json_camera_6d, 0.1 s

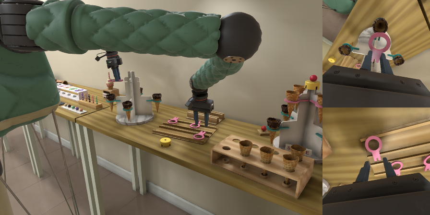R 193 74 1185, 12 89 44, -85 -14 51, 38. L -251 -167 1432, 18 93 31, 14 -34 93, 24. Base. Camera 555, -4 -94 -33
{"right": {"position": [0.193, 0.074, 1.185], "rotation": [-0.514, 0.430, -0.742, -0.850, -0.138, 0.509], "gripper": 0.038}, "left": {"position": [-0.251, -0.167, 1.432], "rotation": [-0.974, 0.125, 0.187, 0.135, -0.339, 0.931], "gripper": 0.024}, "base": [0.000, 0.000, 0.000]}

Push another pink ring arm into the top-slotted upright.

{"right": {"position": [0.193, 0.079, 1.186], "rotation": [-0.514, 0.431, -0.741, -0.850, -0.138, 0.509], "gripper": 0.038}, "left": {"position": [-0.252, -0.167, 1.432], "rotation": [-0.975, 0.125, 0.186, 0.134, -0.340, 0.931], "gripper": 0.000}, "base": [0.000, 0.000, 0.000]}
